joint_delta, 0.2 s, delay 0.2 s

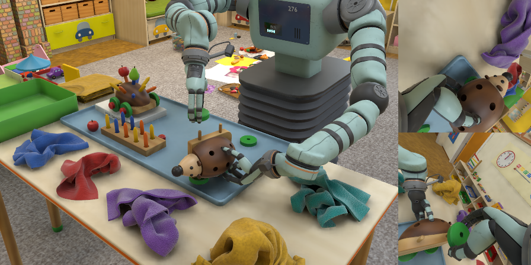R joints 97 18 -64 58 85 -74 51, 642 92 202, -2 0 -100, 85 52 -1, 47, tips 13 7 105, 20 67 105, 5 66 105. L joints 55 38 -31 50 142 -86 115, 626 157 87, 11 -98 20, -2 19 98, 34, tips 13 -7 105, 13 -69 104, 6 -38 53. Torso joints 192. Base. Camera 1278 658 609, -66 -58 -47, -66 75 -1

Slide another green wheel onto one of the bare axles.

R495466497447480532472485t500511499i499495499m500494499 L498500501504498504497485t499472494i503525496m500500500 B500500500
